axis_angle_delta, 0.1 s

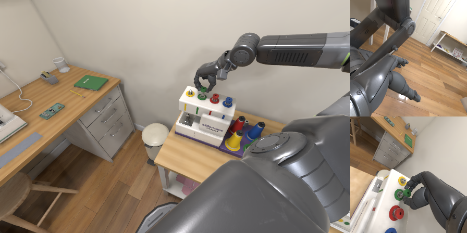R 363 -440 1044, 4 -13 -99, 96 29 0, 19, tips 15 30 123, 23 64 125, 6 65 125, -10 43 56, -22 42 51. L -83 334 540, -77 44 -47, 51 86 -3, 96, tips 15 12 123, 21 -106 124, 4 -106 125, -13 -107 122, -28 -104 102. Base. Head -37 49. Camera 59 -49 1419, 51 -40 -76, -61 -80 1

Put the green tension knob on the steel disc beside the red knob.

right position: 0.0 0.0 -0.3; rotation: 0.79 -0.62 0.00 0.6; gripper: 0.4; thumb: 0.1 1.6 -0.5; index: -0.1 -0.8 -0.2; middle: 0.0 -0.9 -0.4; ring: 0.0 0.0 0.0; little: 0.1 0.0 0.0
left position: 0.0 0.0 0.0
base: 0.0 0.0 0.0
